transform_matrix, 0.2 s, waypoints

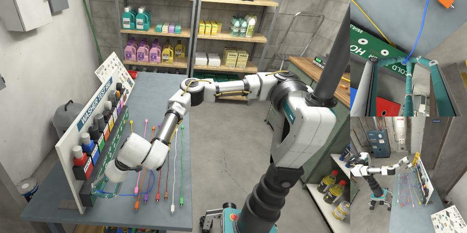R 713 219 81, 50 6 -86, -12 99 0, 4, tips 0 -17 196, 4 2 199, -2 3 199. Base. Camera 395 642 783, 10 -81 -57, -99 -16 6
matrix: -0.858 -0.119 0.500 0.713 -0.102 0.993 0.063 0.219 -0.504 0.003 -0.864 0.081; gripper: 0.004; thumb: 0.000 -0.017 0.196; index: 0.004 0.002 0.199; middle: -0.002 0.003 0.199
base: 0.000 0.000 0.000

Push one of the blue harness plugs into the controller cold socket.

matrix: -0.856 -0.120 0.503 0.715 -0.102 0.993 0.064 0.218 -0.507 0.003 -0.862 0.081; gripper: 0.033; thumb: 0.000 -0.011 0.193; index: -0.020 -0.011 0.186; middle: 0.020 -0.011 0.186
